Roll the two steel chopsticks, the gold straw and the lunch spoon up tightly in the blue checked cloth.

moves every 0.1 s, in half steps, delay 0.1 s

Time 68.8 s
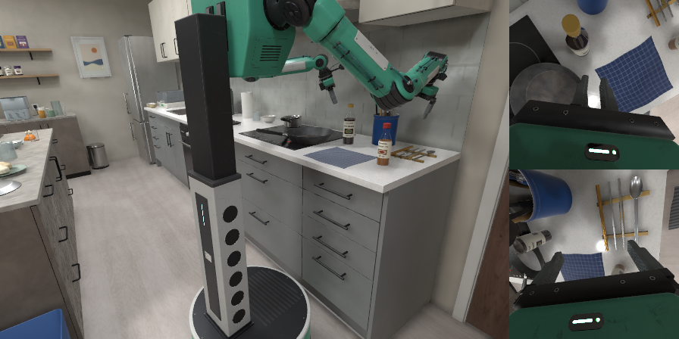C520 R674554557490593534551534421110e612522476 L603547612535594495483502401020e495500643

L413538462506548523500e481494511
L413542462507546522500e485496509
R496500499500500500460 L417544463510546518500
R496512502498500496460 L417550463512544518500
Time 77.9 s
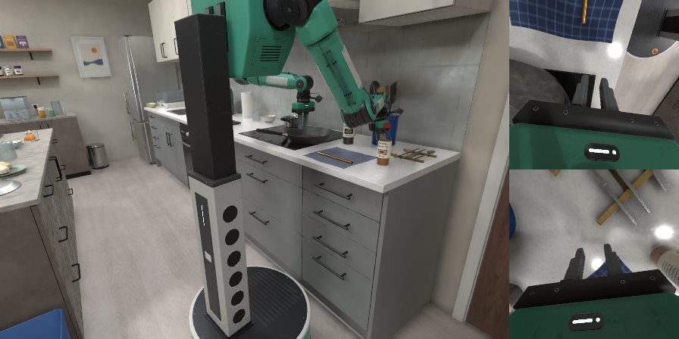C520 R652595566518598499504498400034e592538488 L560574592499600502415500447020e486504645

R592492450501460498500
R590492449504462498500
R590492449504462498500
R587490451501464498500
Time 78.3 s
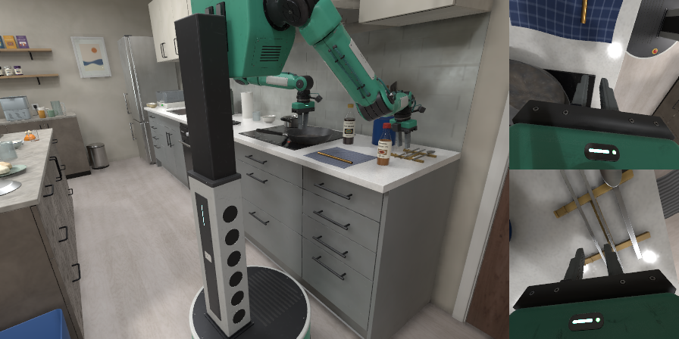C520 R676594555518598507538500408034e605529481 L560574592499600502415500447020e486504645

R568492461501472498500
R542494475501480498500
R519494489
R505494496
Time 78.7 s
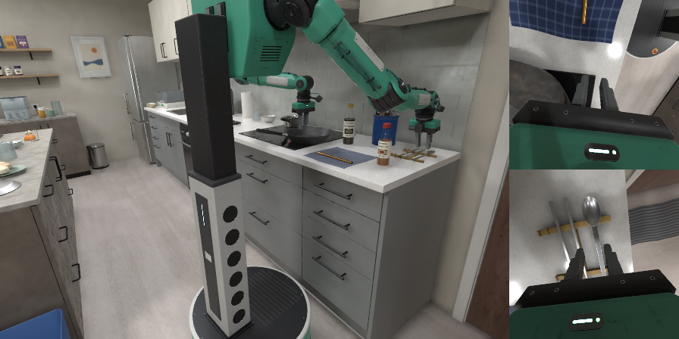C520 R690593548517598511555500417034e611523481 L560574592499600502415500447020e486504645

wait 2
R497498498
hold
R497498498
hold
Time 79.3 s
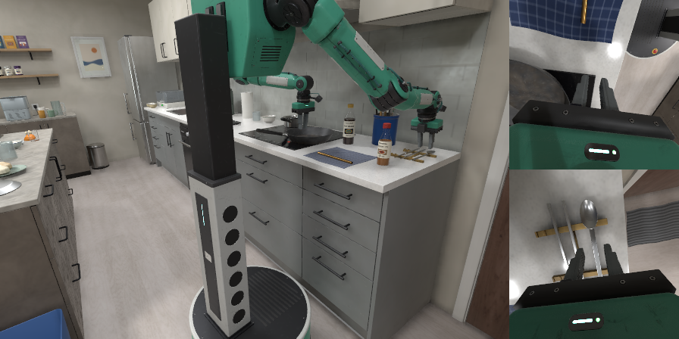C520 R690593548517598511555500417034e611523481 L560574592499600502415500447020e486504645

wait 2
R496512499
R496526499
R497536501
R497538501
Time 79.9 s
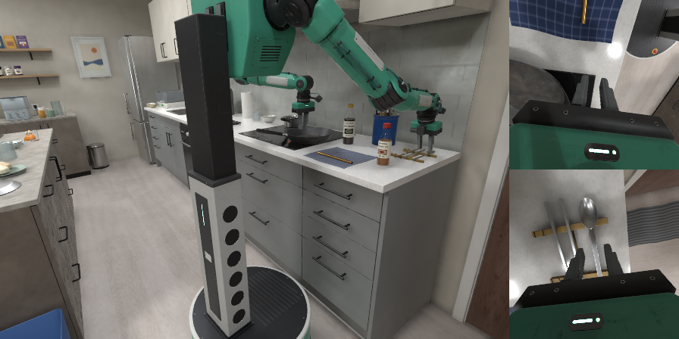C520 R690597548517598511555500417034e610523484 L560574592499600502415500447020e486504645

R496532499
R497520498
R497508498
hold
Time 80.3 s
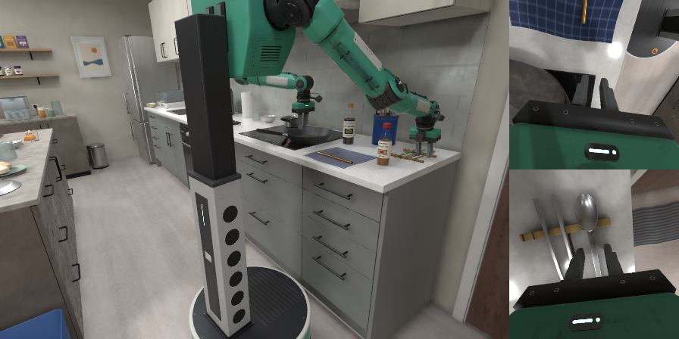C520 R690603548517598511555500417034e610523486 L560574592499600502415500447020e486504645

hold
R497496501500500500466
hold
hold
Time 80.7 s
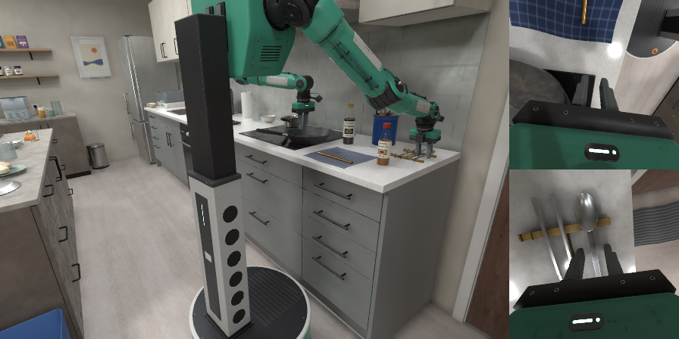C520 R690604548517598511555500417027e610523486 L560574592499600502415500447020e486504645

R497496498
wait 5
R497496501
hold
hold
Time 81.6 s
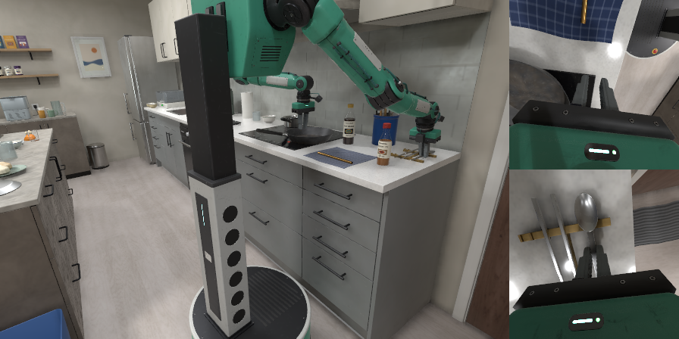C520 R690604548517598511555500417009e610523487 L560574592499600502415500447020e486504645

hold
R497484498
R496470499
R485458505500504500500
R471456512500510500500
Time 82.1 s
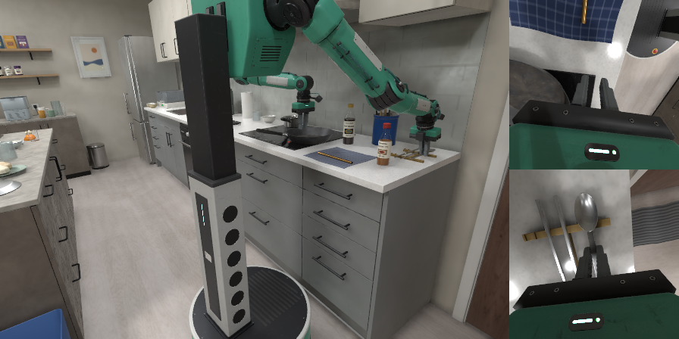C520 R689600549517598511555500416009e609524484 L560574592499600502415500447020e486504645

R448468526500522500500
R426484537499532502500e475522505
R414494544499538502500
R408498545499540502500
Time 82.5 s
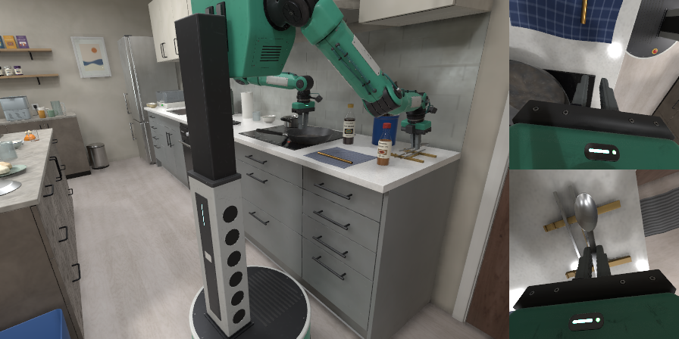C520 R677594555518598507538500408009e603530482 L560574592499600502415500447020e486504645

R405500548499540502500
R407500547497542501500
R408500538499544502500
R405500529499546502500
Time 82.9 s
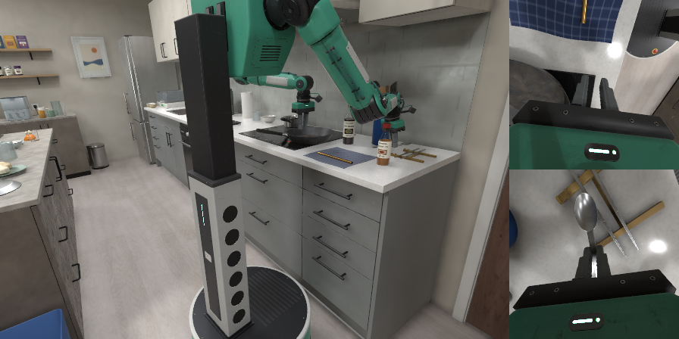C520 R660594564519598501512499401009e596535486 L560574592499600502415500447020e486504645

R403498518499548502500
R398498510500550500500
R400500504500552500500
R401500502500554500500e438526515
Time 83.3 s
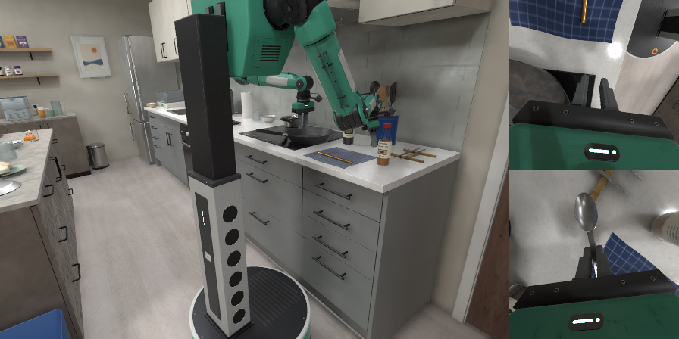C520 R636594568517598493471499404009e578544491 L560574592499600502415500447020e486504645

R399500501500552500500
R397502497500550500500
R397502493499550497500
R401502491499550497500
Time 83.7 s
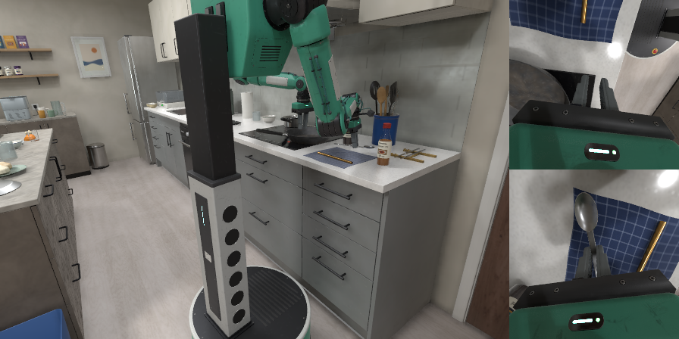C520 R617595568514598488440499420009e567549492 L560574592499600502415500447020e486504645

R413508491499544497500
R429516492498534499500
R456528495500522500500
R481534497500510500500e491500499
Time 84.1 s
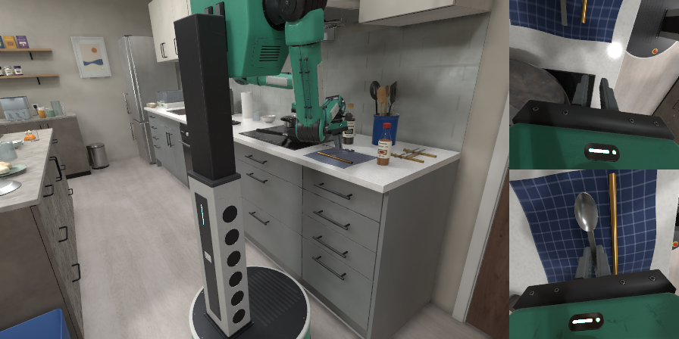C520 R596597566511598483416500446009e548552493 L560574592499600502415500447020e486504645

R495530497
R499522497
R499510497
hold
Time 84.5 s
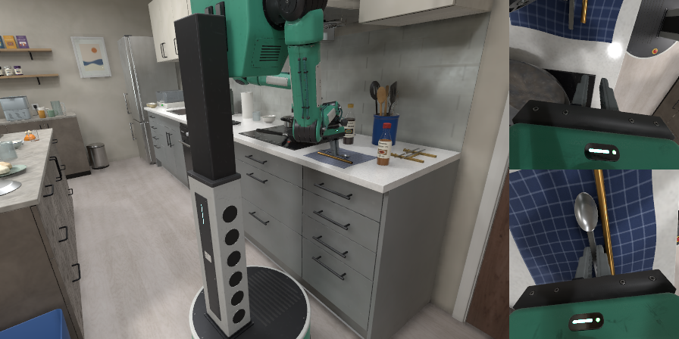C520 R595604566510598482415499448009e548552492 L560574592499600502415500447020e486504645

hold
hold
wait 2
R501500498
R502500497
